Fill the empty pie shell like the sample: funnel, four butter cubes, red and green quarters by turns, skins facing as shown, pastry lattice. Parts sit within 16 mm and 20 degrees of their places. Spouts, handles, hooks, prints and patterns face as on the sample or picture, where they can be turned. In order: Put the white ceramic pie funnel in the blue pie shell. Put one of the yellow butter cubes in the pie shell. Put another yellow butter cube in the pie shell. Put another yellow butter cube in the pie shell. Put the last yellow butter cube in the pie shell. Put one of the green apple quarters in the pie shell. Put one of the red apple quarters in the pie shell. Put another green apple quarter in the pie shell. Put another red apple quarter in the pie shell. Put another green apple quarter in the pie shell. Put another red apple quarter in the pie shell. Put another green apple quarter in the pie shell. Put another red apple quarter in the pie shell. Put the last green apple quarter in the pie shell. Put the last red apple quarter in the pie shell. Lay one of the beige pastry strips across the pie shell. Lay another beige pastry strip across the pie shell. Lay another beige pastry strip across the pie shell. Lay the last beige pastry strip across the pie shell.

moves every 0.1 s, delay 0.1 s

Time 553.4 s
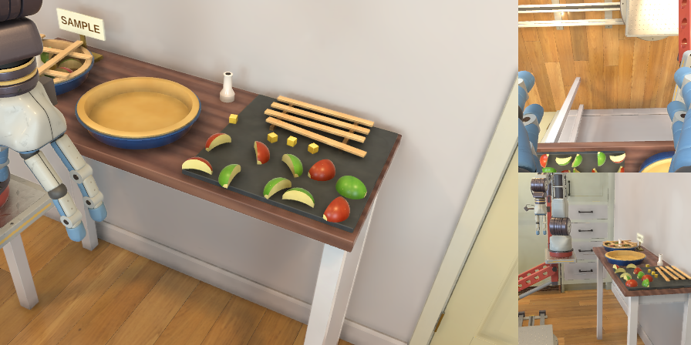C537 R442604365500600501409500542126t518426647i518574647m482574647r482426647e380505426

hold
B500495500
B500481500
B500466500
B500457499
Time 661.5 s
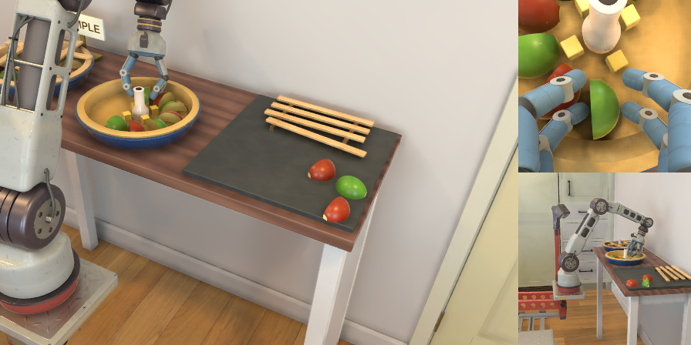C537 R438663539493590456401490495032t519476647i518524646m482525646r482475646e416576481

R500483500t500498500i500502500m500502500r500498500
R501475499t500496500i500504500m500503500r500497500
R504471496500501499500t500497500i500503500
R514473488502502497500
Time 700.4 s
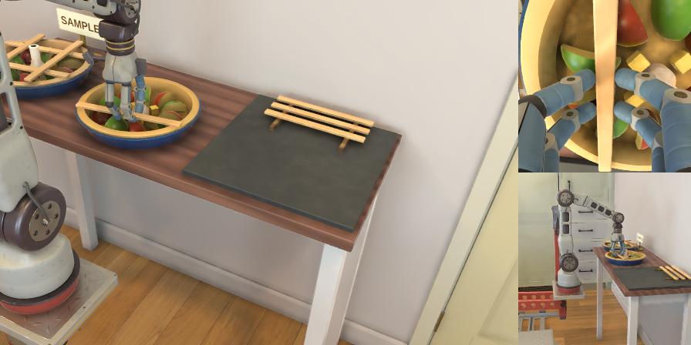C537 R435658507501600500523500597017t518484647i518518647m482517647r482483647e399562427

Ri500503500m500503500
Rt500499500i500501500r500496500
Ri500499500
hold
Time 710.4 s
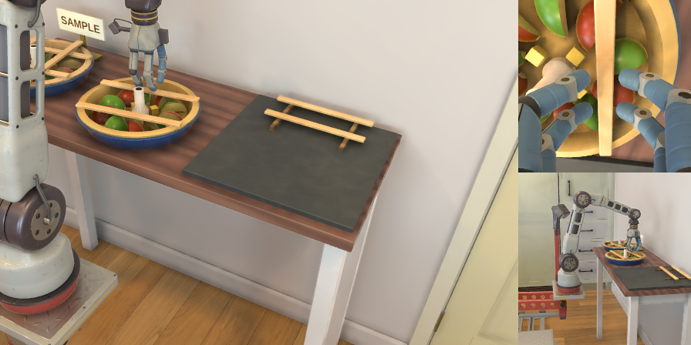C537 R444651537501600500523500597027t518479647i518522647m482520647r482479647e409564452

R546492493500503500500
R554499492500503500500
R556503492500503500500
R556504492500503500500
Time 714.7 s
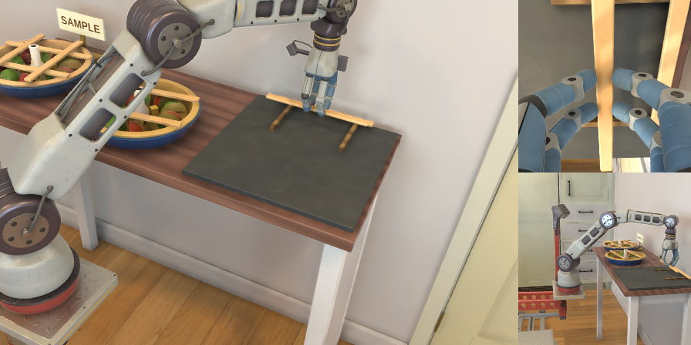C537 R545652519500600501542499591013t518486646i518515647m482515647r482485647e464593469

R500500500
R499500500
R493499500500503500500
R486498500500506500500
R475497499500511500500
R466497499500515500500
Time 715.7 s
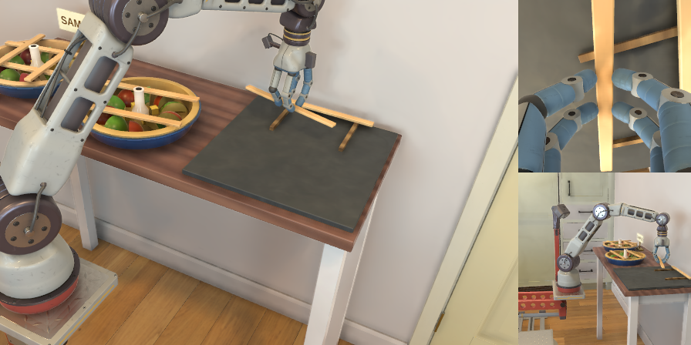C537 R526650519500600501566499575013t518486646i518515647m482515647r482485647e449580464

R458495499500518500500
R458495499499518500500
R458496499499518500500
R458495498500518500500
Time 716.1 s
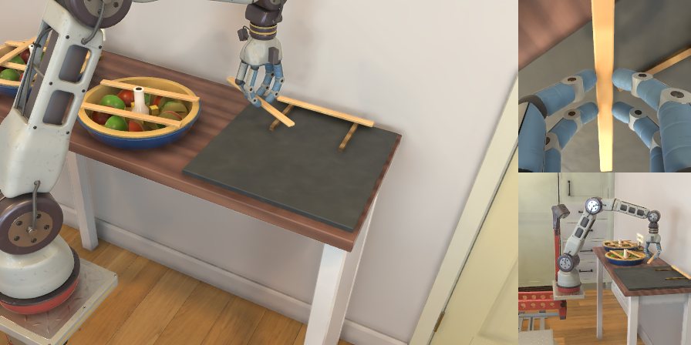C537 R507649519501600500584499555013t518486646i518515647m482515647r482485647e435572459

R458495498500519500500
R458495499500519501500
R459496499500518501500
R459495498499518501500
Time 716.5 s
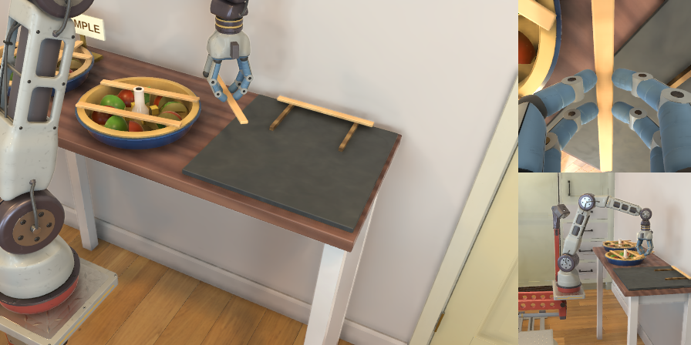C537 R489647519501600499596499529013t518486646i518515647m482515647r482485647e423567453

R458495499499518500500
R458496499500518500500
R458498498500518501500
R459501498500518501500
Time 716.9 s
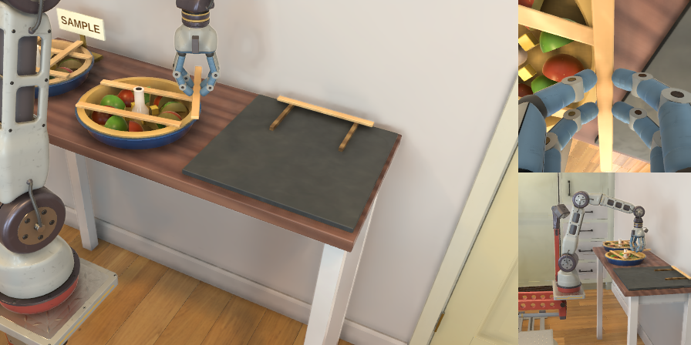C537 R471645519501600498600499503013t518486646i518515647m482515647r482485647e413564447

R464506499500516501500
R471512500500513501500
R483519500499508500500
R492522500500504500500t500502500i500496499m500497499r500504499
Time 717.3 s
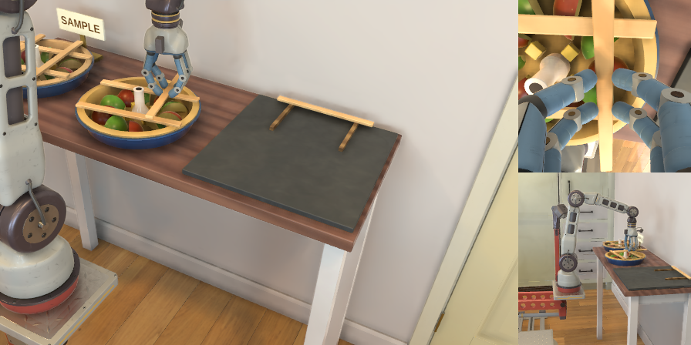C537 R456647519500600498598500480013t518486646i518515647m482515647r482485647e407563442

R498519500t500501500i500499500m500499500r500501500
R499513500t500499500i500501500m500501500r500499500
R500507500
R500503500i500501500m500501500r500499500
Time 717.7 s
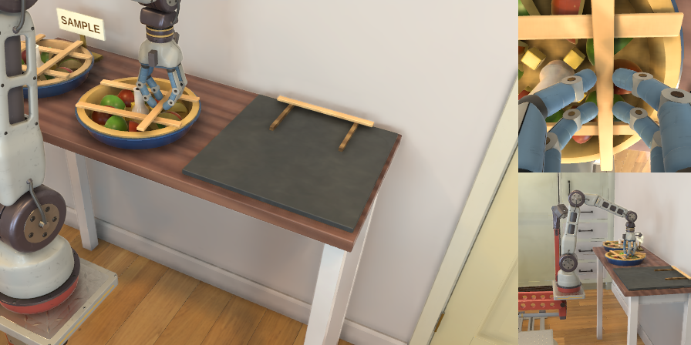C537 R453655518500600498597500476015t518485647i518516647m482516647r482485647e408563443

Rt500499500i500501500m500501500r500499500
Rt500497500i500503500m500503500r500497500
Rt500496500i500504500m500504500r500496500
Ri500503500m500503500
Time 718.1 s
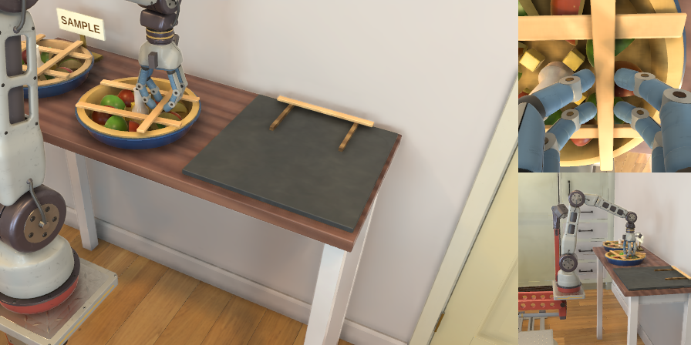C537 R453656519499600498597500476018t518483647i518517647m482517647r482483647e408563443

R500499500i500501500r500498500
R500492500
R501483500t500499500i500501500m500501500r500499500
R507477501500497500500
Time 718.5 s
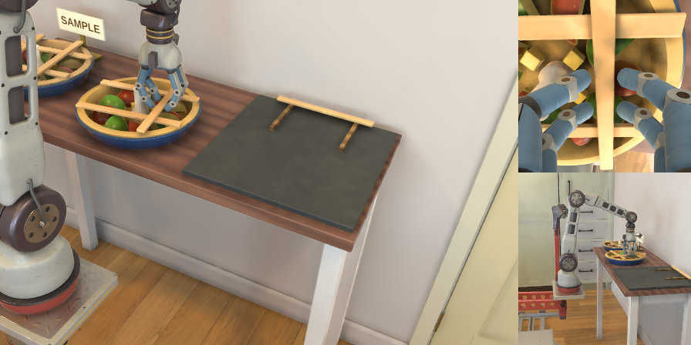C537 R453655518499600498597500476024t518480647i518520647m482520647r482480647e408563443

R515476503500494500500t500499500
R527482506501489500500
R539490509501485500500
R546497510502482499500
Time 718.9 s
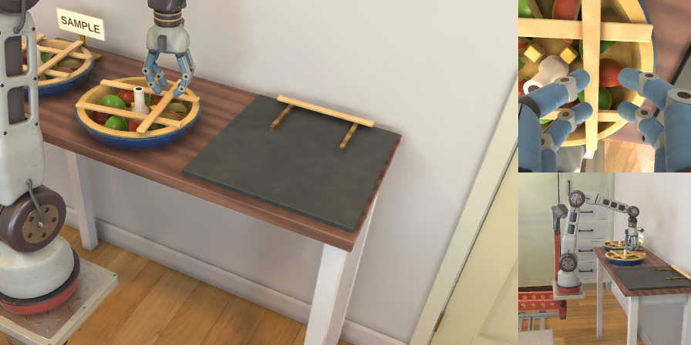C537 R460645520500600499599500485026t518479647i518521647m482521647r482479647e409563444

R548501510502481499500
R548503510502480499500
R548504510502480499500
R548504510502481498500
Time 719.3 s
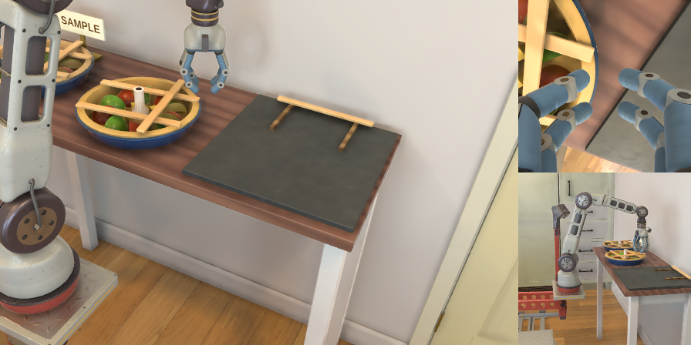C537 R480645524500600501599500513026t518479647i518521647m482521647r482479647e419566452

R548504510502481498500
R548504510502481498500
R548504510501480498500
R548504511501480498500
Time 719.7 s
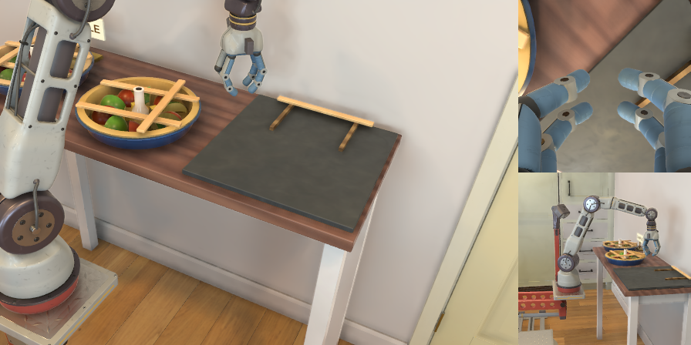C537 R501647527501600505591497541026t518479647i518521647m482521647r482479647e432571460

R548504511502481497500
R548504510502481497500
R548504510502481497500
R548505510502481497500
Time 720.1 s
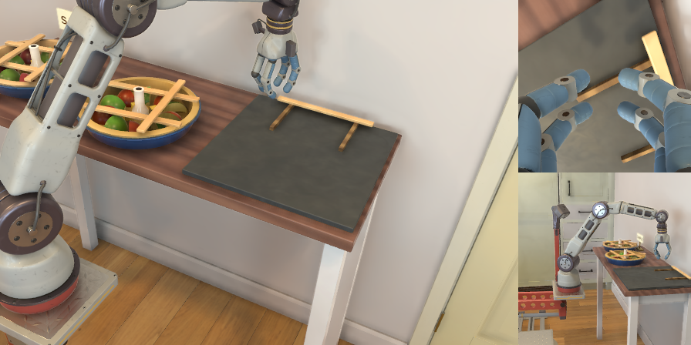C537 R522648531503600507576493565026t518479647i518521647m482521647r482479647e447580468

R547505510501481497500
R547507510501481497500
R543509510501482497500
R533511507501487498500
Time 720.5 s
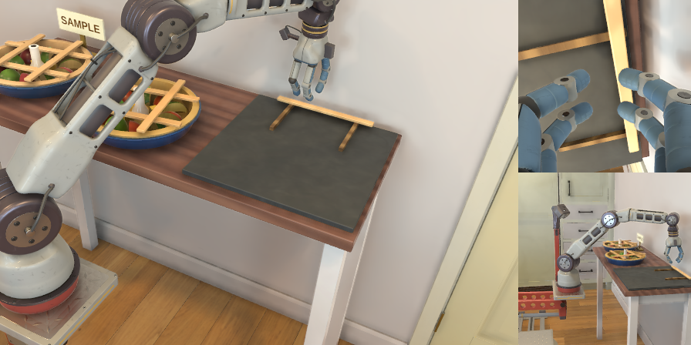C537 R543651535504599510554489584026t518479647i518521647m482521647r482479647e463595475

R520511505501492499500
R509507502
R503502501500499499500
hold
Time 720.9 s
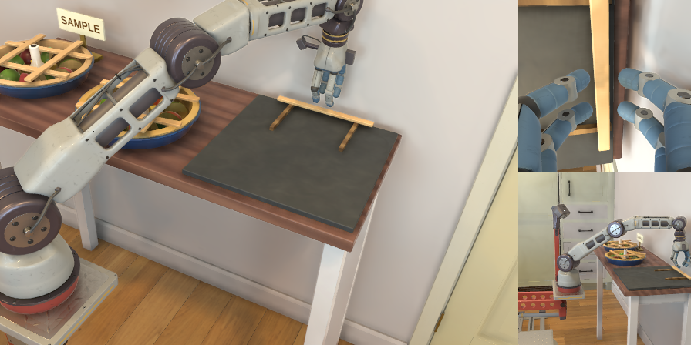C537 R553655537504599512542488590026t518479647i518521647m482521647r482479647e472606478

R500500500
R500501499
R500507500
R500513500
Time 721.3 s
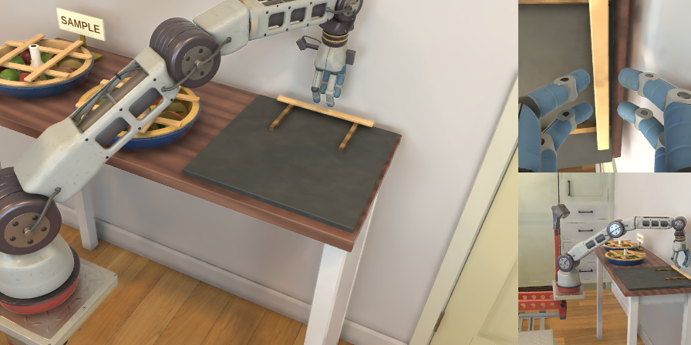C537 R553655537504599512541488590026t518479647i518521647m482521647r482479647e472606478

R500517500
R500517499t500502500i500497500m500498500r500503500
R500515500t500506500i500494500m500494500r500506500
R500511500
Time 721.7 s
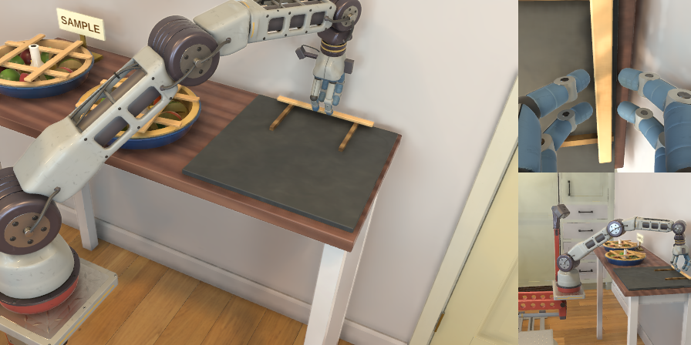C537 R553661537504599512541488590025t518479647i518521647m482521647r482480647e472605478

R500507500t500506500i500494500m500494500r500506500
R501504500t500506500i500499500m500499500r500506500
Rt500503499i500494498m500494498r500505498
Rt500503498i500493497m500493497r500506497
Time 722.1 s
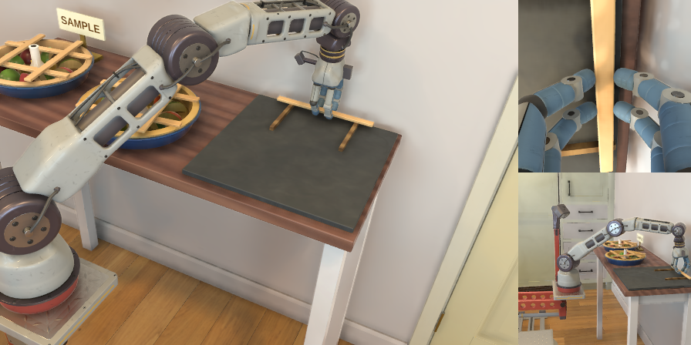C537 R553664537505599512541487590015t518486647i518517648m482517647r482485648e471605477

Ri500492497
R500503500i500494498m500494498r500504498
hold
R500501500
R500498500
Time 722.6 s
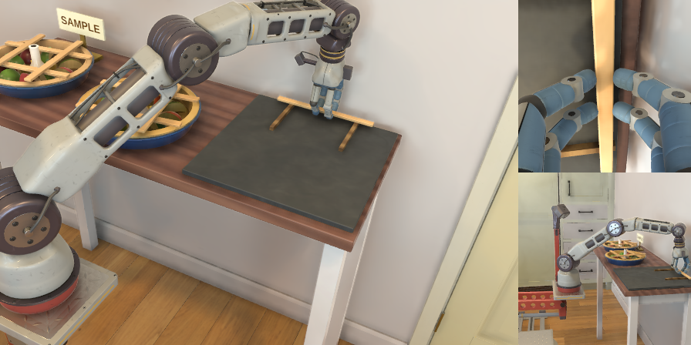C537 R553664537505599512541487590014t518486646i518516647m482515646r482486646e471605477

R500493500
R500484500
R500479499
R500477500
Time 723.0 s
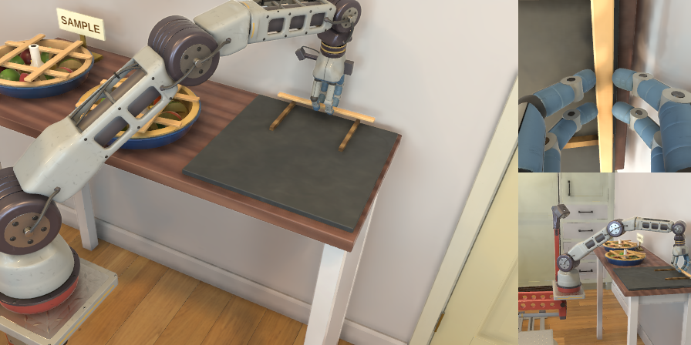C537 R553660537505599512541487590014t518485646i518515647m482515646r482485646e472605478

R500479500
R499487500
hold
R500500500
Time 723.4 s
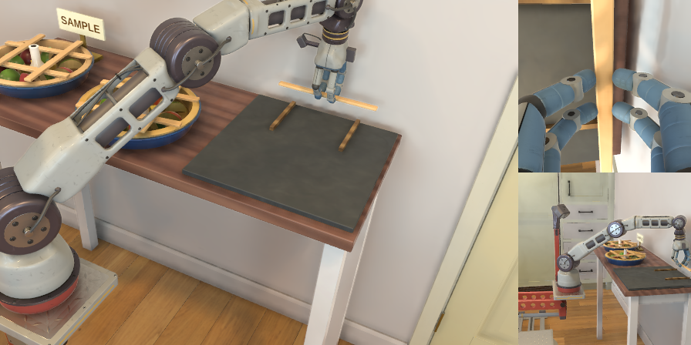C537 R553653537505599512541488590014t518485646i518515647m482515646r482485646e472606478

hold
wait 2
R492499499500503500500
R480497498500506500500
R465494497500511500500
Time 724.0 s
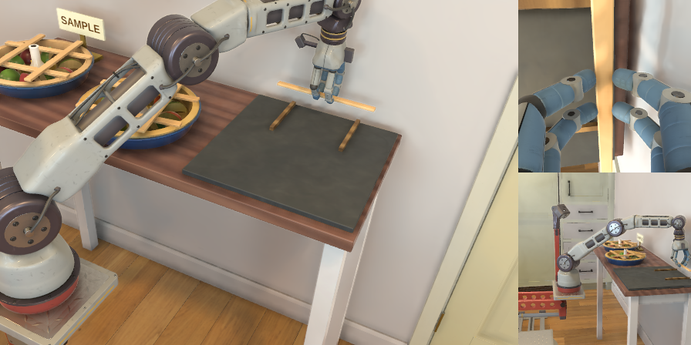C537 R551653537505599511544488589014t518485646i518515647m482515646r482485646e471605478

R453495495500514500500
R446494493500516500500
R444494493500517500500
R444495494500517500500
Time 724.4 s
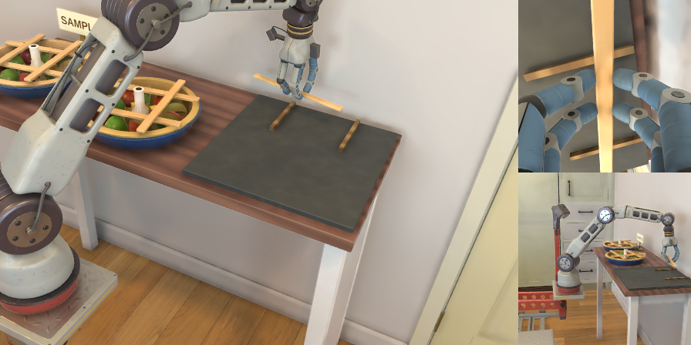C537 R530651535507599510562487578014t518485646i518515647m482515646r482485646e454586471

R444494494500517500500
R444494494499517500500
R444494494499517501500
R445495494500518501500
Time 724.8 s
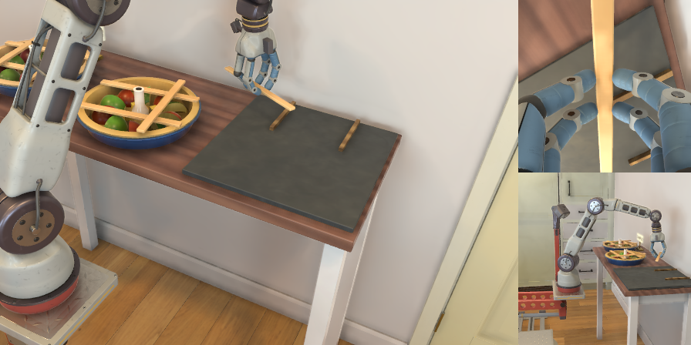C537 R506648533511599507579487560014t518485646i518515647m482515646r482485646e435573464

R444494493500518500500
R444494494500517500500
R444494494500517501500
R445494494499517501500
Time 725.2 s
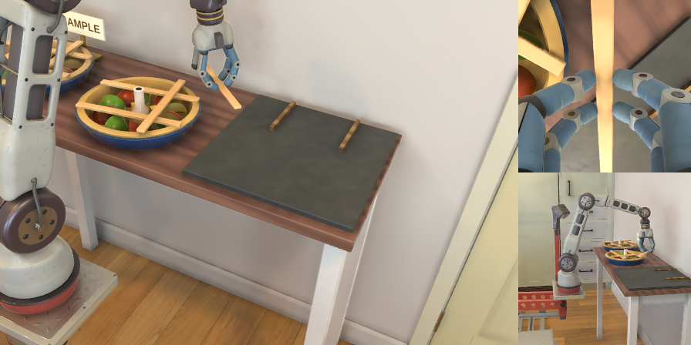C537 R482646531512599505592487537014t518485646i518515647m482515646r482485646e420567455

R445494494499517501500
R445494494500517501500
R444494493500518501500
R444494494500518500500
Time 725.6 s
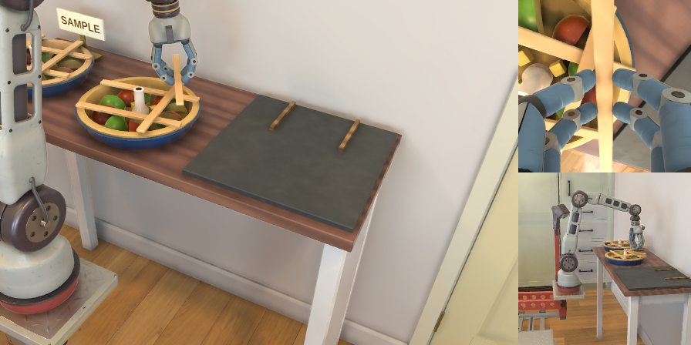C537 R458643529513599501598487513014t518485646i518515647m482515646r482485646e409563447

R445495494500517501500
R445498494500517501500
R448503495499517501500
R459511496499513501500
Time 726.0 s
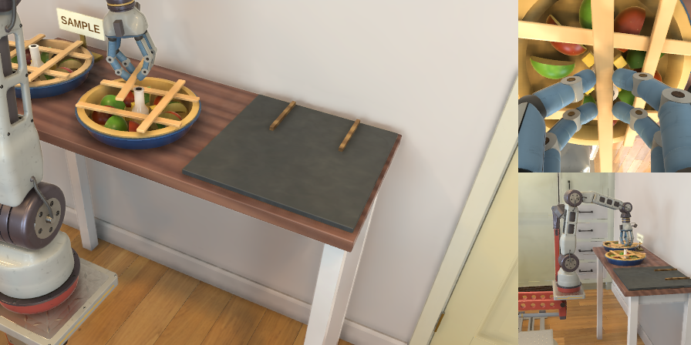C537 R434642526513599497598487487014t518485646i518515647m482515646r482485646e403562439

R473518497500509501500
R486524499
R495527500t500502499i500496499m500497499r500503499
R500523500t500501500i500499500m500499500r500501500
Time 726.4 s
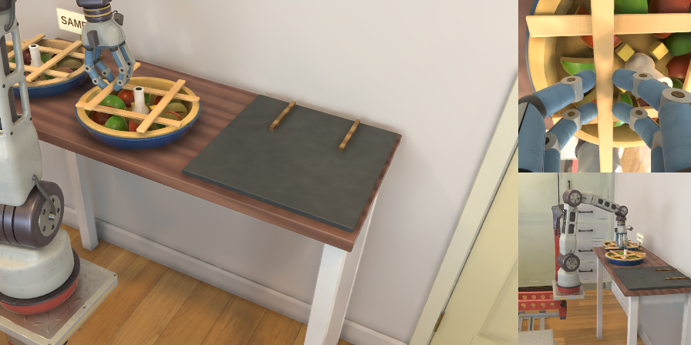C537 R424651526512599496596488476014t518485646i518515647m482515646r482485646e402562439

R501515500t500499500i500501500m500501500r500499500
R500508500
R500503500t500499500i500501500m500501500r500499500
R500501500t500499500i500501500m500501500r500499500
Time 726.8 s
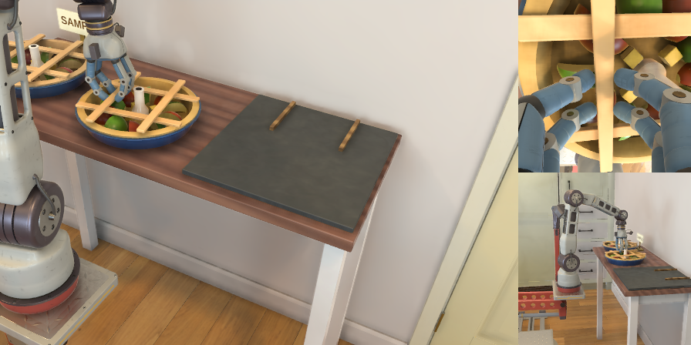C537 R424656526511599496596488476016t518484646i518517647m482516647r482484646e402562441

Rt500497500i500503500m500503500r500497500
hold
hold
R500492500500501500500t500499500
R500482500t500498500i500501500m500501500r500498500
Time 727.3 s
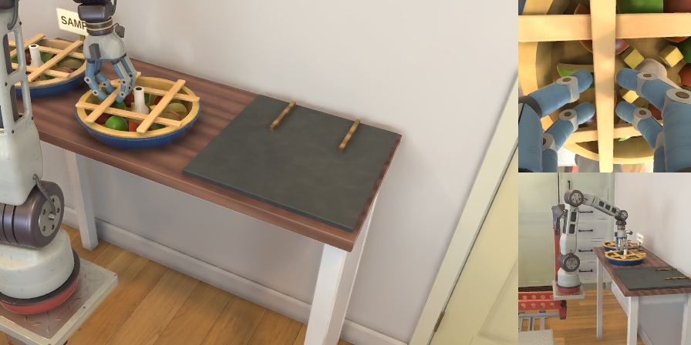C537 R424657526511599496596488477022t518481646i518519647m482519647r482481647e402562441

R500470500t500495500i500505500m500505500r500495500
R500463498t500492500i500508500m500508500r500492500
R497464492t500490500i500510500m500511500r500489500
R493471483t500490500i500510500m500510500r500490500
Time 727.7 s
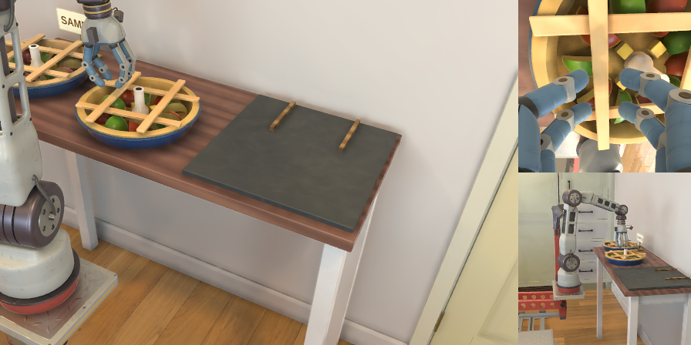C537 R424645525511599496596488476031t518477647i518523647m482523647r482477647e401562437

R488478470t500494500
R484484458t500497500
R481489451
R481493449
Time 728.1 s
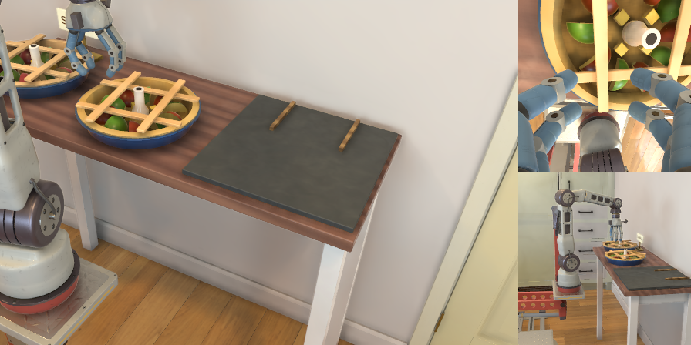C537 R419635513511599496596488476049t518467647i518533647m482532647r482468647e399562423

R481495450
R482496454
R486497465
R491498477
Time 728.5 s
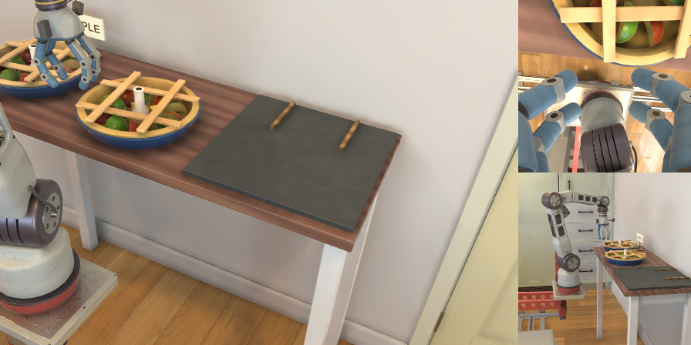C537 R410632492512599496596488476050t518467647i518533647m482533647r482467647e399566401

R496500488
R499500496
hold
hold
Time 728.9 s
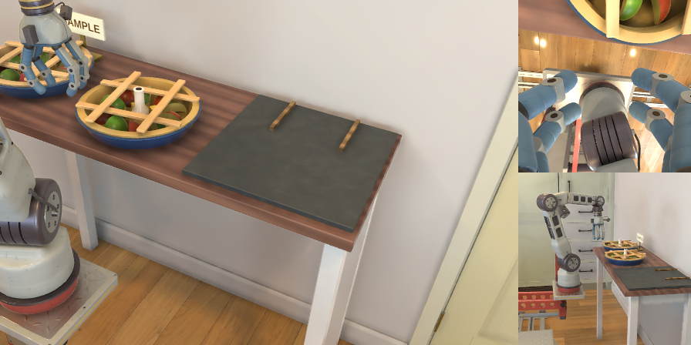C537 R407632486511599496596488476050t518467647i518533647m482533647r482467647e400568394

hold
hold
hold
hold
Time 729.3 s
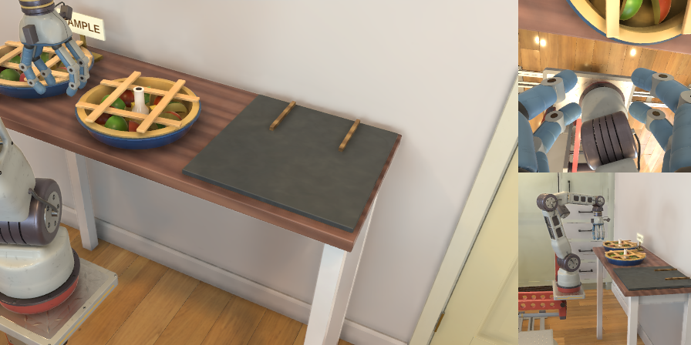C537 R407632486511599495596488476050t518467647i518533647m482533647r482467647e400568395

hold
hold
hold
hold
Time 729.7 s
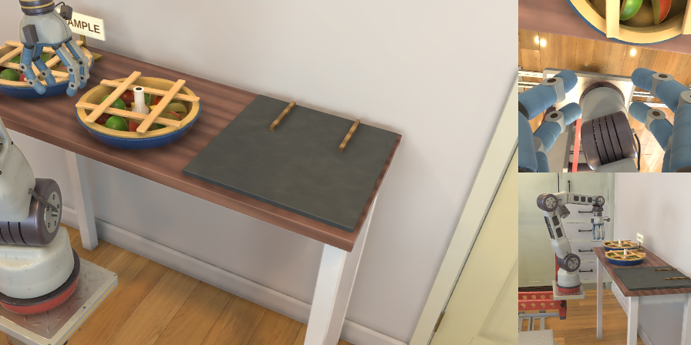C537 R407632486511599495596488476050t518467647i518533647m482533647r482467647e400568395

done
